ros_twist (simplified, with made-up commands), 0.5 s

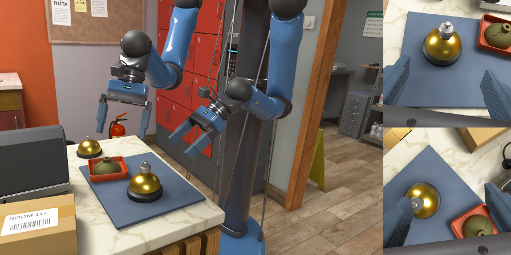R 621 99 183, 37 21 -91, 68 -73 10, 94. L 476 171 131, 72 -26 -65, -34 -94 1, 94. Base. Camera 1002 669 442, -70 -63 -33, -68 73 6

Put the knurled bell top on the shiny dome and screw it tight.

finished: true
